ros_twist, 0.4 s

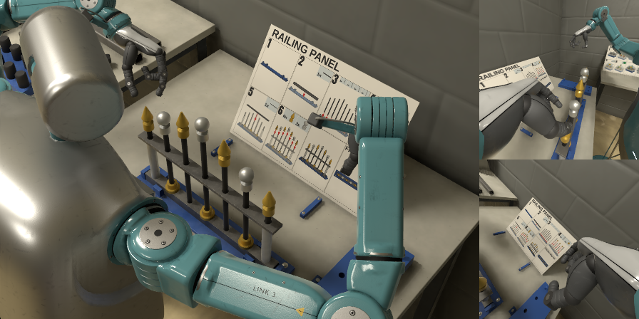R 453 -333 352, -6 16 -98, 96 30 -1, 27, tips 16 18 106, 16 76 108, 6 44 74. L 375 128 288, -49 -49 -72, -69 73 -2, 22, tips 15 -22 124, 15 -73 125, 6 -44 74. Base. Camera -216 -690 1117, 50 47 -73, 68 -73 0

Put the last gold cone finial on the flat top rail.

right_twist: {linear: {x: 0.000, y: 0.000, z: 0.000}, angular: {x: 0.00, y: 0.00, z: 0.00}}
right_gripper: {position: 0.027}
right_thumb: {thumb_x: 0.000, thumb_y: 0.000, thumb_z: 0.000}
right_index: {index_x: 0.000, index_y: 0.000, index_z: 0.000}
right_middle: {middle_x: 0.000, middle_y: 0.000, middle_z: 0.000}
left_twist: {linear: {x: 0.161, y: 0.040, z: -0.054}, angular: {x: 0.00, y: 0.00, z: 0.00}}
left_gripper: {position: 0.021}
left_thumb: {thumb_x: 0.000, thumb_y: 0.000, thumb_z: 0.000}
left_index: {index_x: 0.000, index_y: 0.000, index_z: 0.000}
left_middle: {middle_x: 0.000, middle_y: 0.000, middle_z: 0.000}
cmd_vel: {linear: {x: 0.000, y: 0.000}, angular: {z: 0.000}}
